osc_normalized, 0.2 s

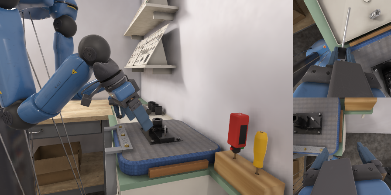R 482 -265 220, 47 23 -85, 44 -90 0, 94. L 367 208 101, 11 28 -95, 94 -35 0, 27. Base. Camera 491 -733 368, 3 98 -17, 100 -3 1

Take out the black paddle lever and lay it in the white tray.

[0.000, 0.000, 0.000, 0.000, 0.000, 0.000, -1.00, 0.003, 0.174, -0.052, 0.004, -0.004, 0.225, 0.99, 0.000, 0.000, 0.000]
